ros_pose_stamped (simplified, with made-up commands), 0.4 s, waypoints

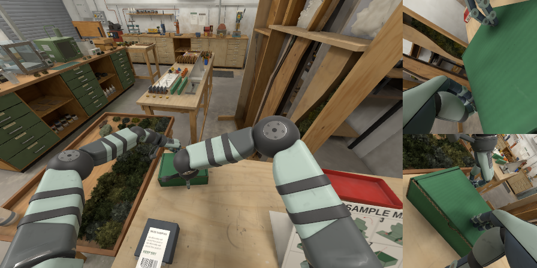R 450 58 105, -13 -1 -99, 99 6 -13, 81, tips 13 -10 103, 18 89 104, 3 90 106, -10 90 102. L 626 141 70, 19 -5 -98, -23 97 -9, 0, tips 12 -37 103, 19 -44 106, 3 -41 105, -10 -42 102. Base. Head 0 43. Camera 139 2 665, 73 0 -68, 0 -100 0
right_pose: {position: {x: 0.4502, y: 0.0582, z: 0.1052}, orientation: {x: -0.685, y: -0.726, z: 0.049, w: 0.043}}
right_gripper: {position: 0.0806}
right_thumb: {thumb_x: 0.0129, thumb_y: -0.0102, thumb_z: 0.1029}
right_index: {index_x: 0.0179, index_y: 0.0893, index_z: 0.1042}
right_middle: {middle_x: 0.0030, middle_y: 0.0896, middle_z: 0.1056}
right_ring: {ring_x: -0.0104, ring_y: 0.0905, ring_z: 0.1019}
left_pose: {position: {x: 0.6256, y: 0.1415, z: 0.0697}, orientation: {x: -0.120, y: 0.988, z: -0.034, w: 0.090}}
left_gripper: {position: 0.0000}
left_thumb: {thumb_x: 0.0120, thumb_y: -0.0375, thumb_z: 0.1027}
left_index: {index_x: 0.0190, index_y: -0.0436, index_z: 0.1057}
left_middle: {middle_x: 0.0033, middle_y: -0.0414, middle_z: 0.1052}
left_ring: {ring_x: -0.0104, ring_y: -0.0422, ring_z: 0.1022}
base: {forward: 0.0000, left: 0.0000, turn_left: 0.000}
head: {pan: 0.001, tilt: 0.749}

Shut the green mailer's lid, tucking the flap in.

right_pose: {position: {x: 0.4481, y: 0.0585, z: 0.0937}, orientation: {x: -0.685, y: -0.726, z: 0.050, w: 0.044}}
right_thumb: {thumb_x: 0.0129, thumb_y: -0.0103, thumb_z: 0.1029}
right_index: {index_x: 0.0178, index_y: 0.0893, index_z: 0.1044}
right_middle: {middle_x: 0.0039, middle_y: 0.0896, middle_z: 0.1046}
right_ring: {ring_x: -0.0100, ring_y: 0.0912, ring_z: 0.1024}
left_pose: {position: {x: 0.6251, y: 0.1413, z: 0.0699}, orientation: {x: -0.120, y: 0.988, z: -0.034, w: 0.090}}
left_thumb: {thumb_x: 0.0119, thumb_y: -0.0388, thumb_z: 0.1019}
left_index: {index_x: 0.0188, index_y: -0.0417, index_z: 0.1047}
left_middle: {middle_x: 0.0034, middle_y: -0.0412, middle_z: 0.1051}
left_ring: {ring_x: -0.0103, ring_y: -0.0430, ring_z: 0.1022}
